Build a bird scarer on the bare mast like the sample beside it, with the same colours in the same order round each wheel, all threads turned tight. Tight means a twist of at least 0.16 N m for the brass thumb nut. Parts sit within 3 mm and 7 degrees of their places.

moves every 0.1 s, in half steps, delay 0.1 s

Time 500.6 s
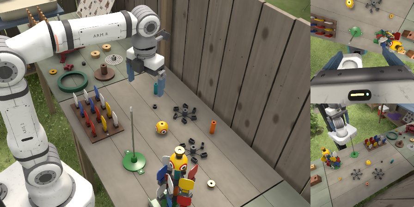C543 R494663444499600500579500438110e411608403

hold
B498500495
B495500482
B490500462
B485501443
R501500496 B481501426
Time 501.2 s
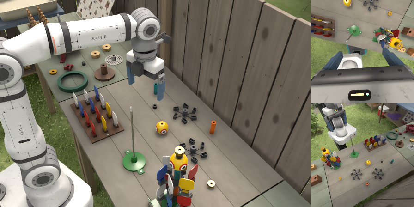C543 R494663438499600500576500435110e410608401

B480501414
B480501410
B481501412
R500500500 B485501419
B490500433
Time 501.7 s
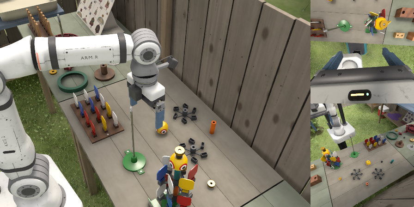C543 R495663413499600500563500422110e404608392

B495501454
R501500504
hold
hold
hold
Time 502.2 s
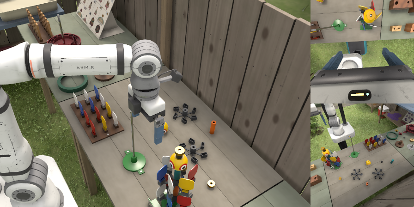C543 R496663400499600500554500416110e404608388

R498500501
hold
R500500500
hold
hold
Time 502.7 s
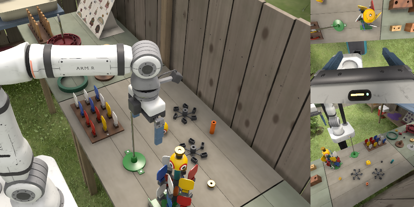C543 R496663399499600500553500415110e403608388

R501478502500502498500 B500500500
R508464510500506498495
R516486525501514494500
R529524540502524490489
R537558551501530486500
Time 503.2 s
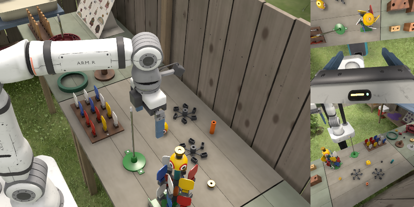C543 R498660403503600500547499412102e404608388

R540578555502534484494
R541586558504534484500
R543586558504536484494
R543586558502536482500
R541586558502536482494
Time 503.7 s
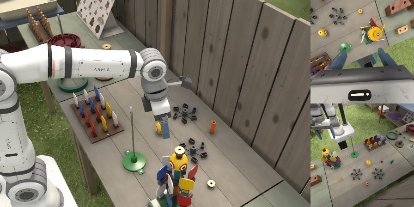C543 R509681418516599499517496401087e410608390

R539584559502534482500
R539584559500534484495
R538582561500536484500
R536582561498536483494
R536580561498536483500
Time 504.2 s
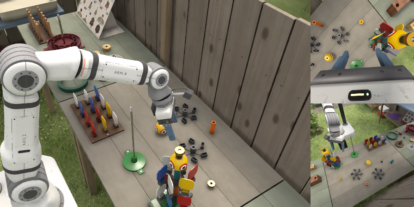C543 R519703434530595491483496402071e424610398

R534578562496534484494
R532576562496534484500
R529576563494536484494
R528574563494536484500
R528574563493536486494
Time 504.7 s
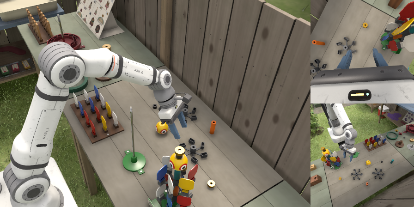C543 R527722448537590477455495411057e441619416

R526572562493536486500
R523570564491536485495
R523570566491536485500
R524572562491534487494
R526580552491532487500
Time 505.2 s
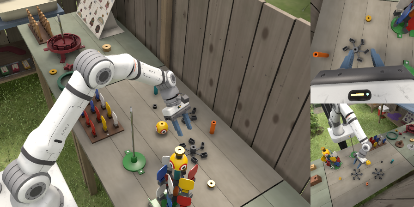C543 R534741466537582457428497431046e456639439

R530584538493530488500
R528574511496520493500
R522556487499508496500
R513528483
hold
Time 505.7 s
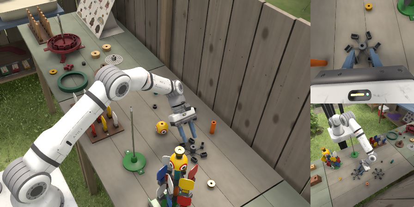C543 R541762472533576444414500449040e466663451

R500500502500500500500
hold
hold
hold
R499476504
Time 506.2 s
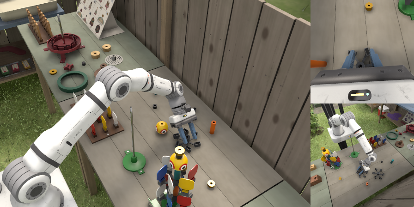C543 R541762472533576444414500449040e467663451

R497456512
R485464542500498500500
R475494568
R474526564500498502500
R482542539
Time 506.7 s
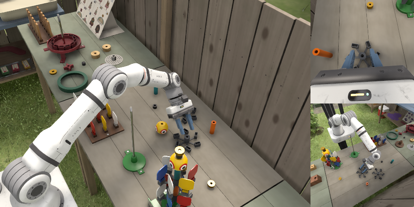C543 R538757482534576445415500448040e464663454

R497546503500498500500
R511546482
R518542471
R518536471
R511522482
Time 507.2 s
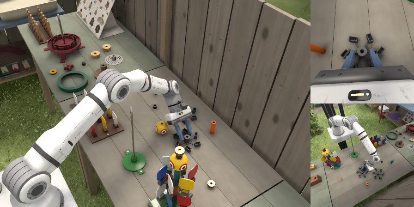C543 R539769480534576445415499447040e466671457

hold
hold
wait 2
R498498500500500500460
hold
hold
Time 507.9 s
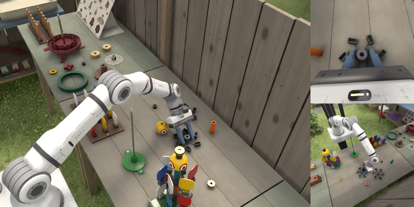C543 R540771479534576445415499447040e467672456

hold
hold
R500500500
R500496500
R500474500
R498444500
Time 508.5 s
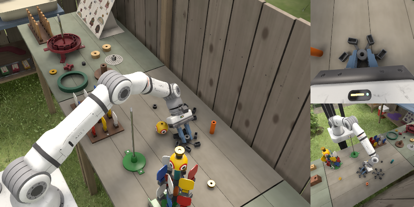C543 R540771479534576445415499447025e467672456

R494416499
R489400495
R481394493
R473394491
R466396487
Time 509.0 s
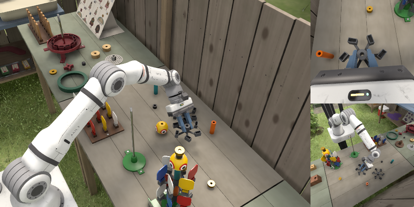C543 R538752478534577445415499447025e462657452

R461398484
R455402482
R451406481
R447408482
R447406481
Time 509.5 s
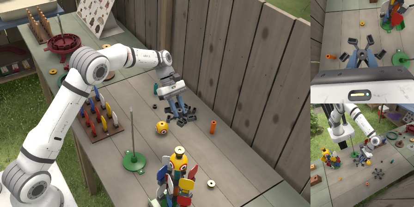C543 R527723474534577445416499446025e450639443

R447406481
R447408481
R443410480
R440412475
R434422467
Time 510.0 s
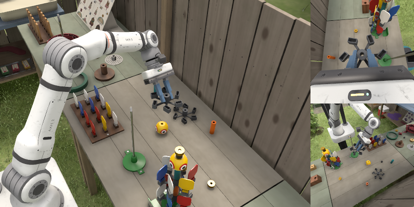C543 R512698469534576445416499446025e437624432

R428436459
R420452449
R415468444
R418484442
R428498449
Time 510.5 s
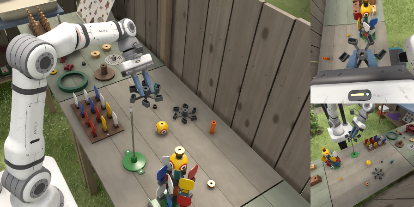C543 R493683458534576445416500446025e421613415

R453522465
R475540483
R493532496
hold
hold
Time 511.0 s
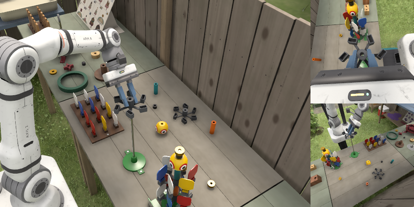C543 R481687450534576445415499447025e415610408

hold
R501504502
R503508505
R501514502
R502522500
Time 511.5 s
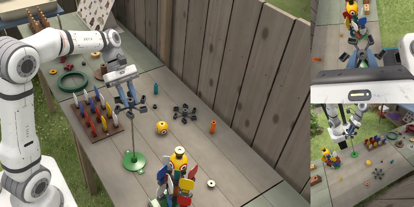C543 R482688450534576445415499447025e415610408

R500540500
R500558500
R500578500
R498592500
R498600500
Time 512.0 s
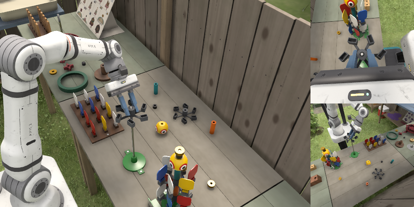C543 R482701450534576445415499447025e418612413

R500602500
R500602500
R498602500
R498600500
R499600498
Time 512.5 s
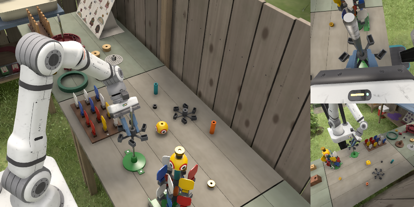C543 R481728450534576445415499447025e426618426

R500602498
R499598498
R499582498
R499564498
R499542498
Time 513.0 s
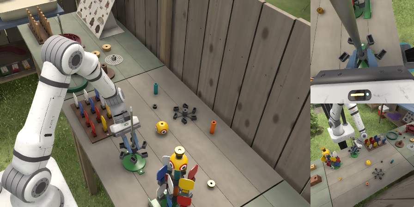C543 R481754450534576445416499446025e435629441

R499524498
R499510498
hold
hold
R499500498500500500513
hold
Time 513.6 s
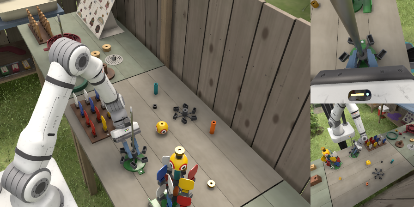C543 R481761450534576445416499447025e438633445

hold
hold
hold
hold
hold
hold
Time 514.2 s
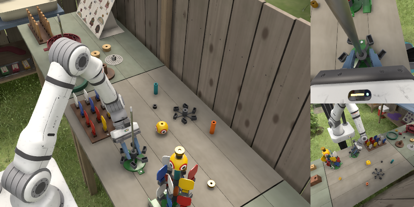C543 R481761449534576445415499447038e438633445

hold
R490478516
R479454534
R466434551
R460428562502500500497
R450438574503502503500
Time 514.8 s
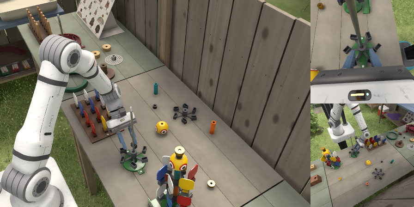C543 R476750458534576445416500446038e432629443

R442454582505502503500
R438476590507500504500
R434492591509500506495
R431502592509502506500
R433506593509502506497
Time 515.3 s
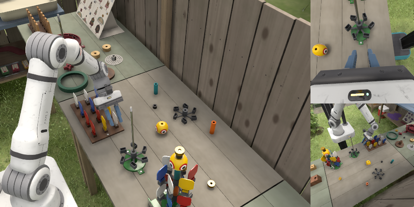C543 R460742481531581450415500447030e422628446

R433506593511500507500
R433502593513500507497
R431498592513502507500
R431494592511502507497
R433492594511500507500
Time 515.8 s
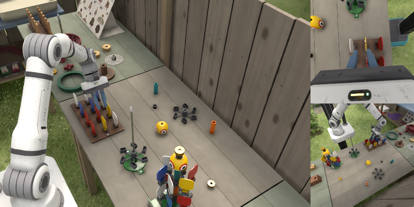C543 R442742506526587458415500448021e415635456

R433490594511500507494
R433488593511500507500
R433492593513500507500
R437504587513502507500
R443520578509502506500
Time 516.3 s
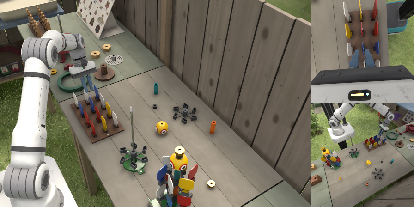C543 R426740528521592465415500448015e408644465

R464548555505500503500
R483570527504500501500
R494572507
R500560502
R500534500
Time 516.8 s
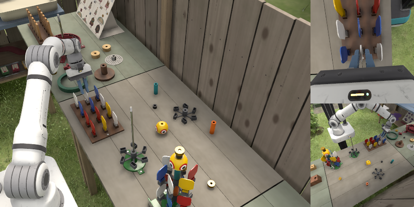C543 R417754540518594470414500449015e404657474

hold
R500500498
hold
hold
R504500501500498502500
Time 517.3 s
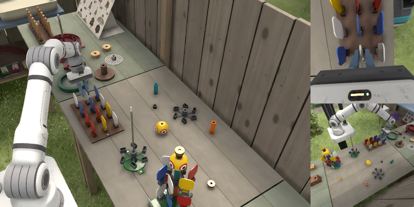C543 R417757540518594470414500449015e404659475

R508500502
R506500501502498500500
hold
hold
hold
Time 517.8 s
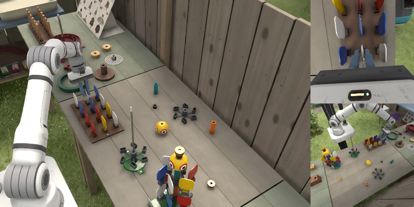C543 R418757541518594471415500448015e405658475

R500500500498500500485
hold
hold
hold
hold
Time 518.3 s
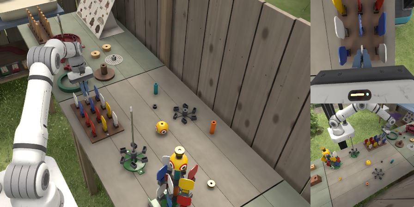C543 R418758541518594470415500448004e405659476

hold
R500496500
R500472500
R500444500
R503416497
R509402490500502500500
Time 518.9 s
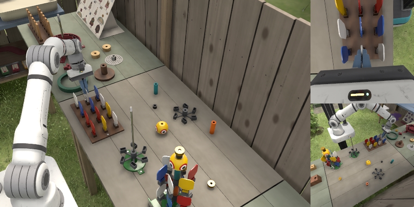C543 R418752541518594470415500448002e405656474

R523404473500508500500
R541420453500514502500
R556450434500518502500
R567478422500520500500
R570494417498520500500
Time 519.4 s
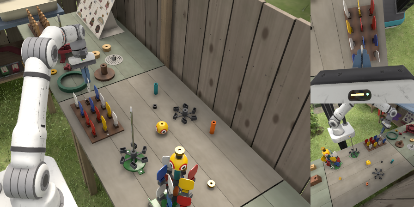C543 R426731531514594469411499455002e409641463

R572498417498520500500
R572500417500522498500
R572498417500522498500
R570498419500522500500
R572498419500522500500
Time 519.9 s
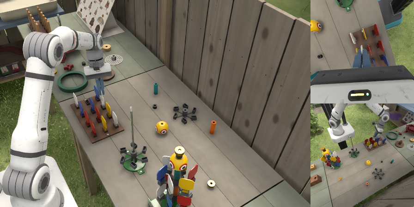C543 R443730511509594467404500472002e419630449

R572498419500522500500
R572498419498522500500
R572498419498522500500
R571498421500522500500
R572498419500520498500
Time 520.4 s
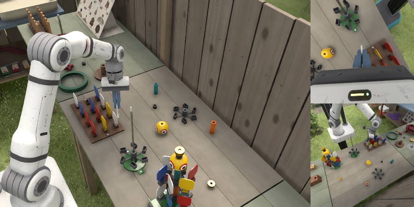C543 R464729488501594466400499494002e428624437

R572498419500520498500
R571498421498522500500
R569504422498522500500
R563524429500520500500
R552546441500516498500
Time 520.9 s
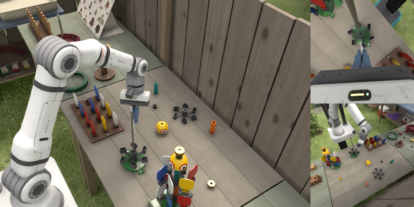C543 R481729468495594466401499512002e436622427

R532558463
R514556485500504500500
R503534497
R500512500
hold
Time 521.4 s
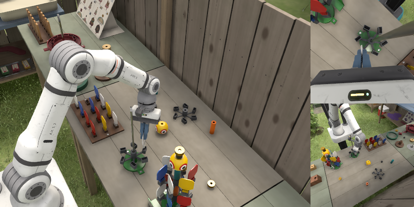C543 R491742458492594467403499523002e444626428

hold
R500500500
hold
R500502500
R502508500
R502514500498500500500
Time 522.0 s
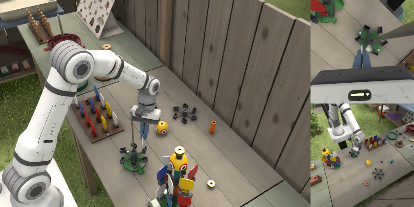C543 R491742458492594468403499522002e444626428

R500518500
R500520500
R500520500
R500516500
hold
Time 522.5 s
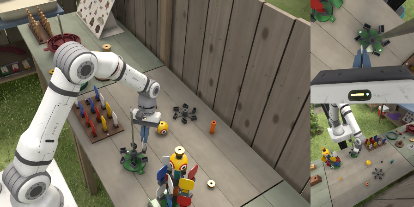C543 R491747458492594467403500522002e446628430

hold
hold
hold
R500500500500500500513
hold
hold
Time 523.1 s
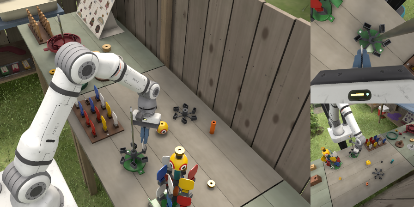C543 R491748458492594467403500522002e447628431

hold
hold
hold
hold
hold
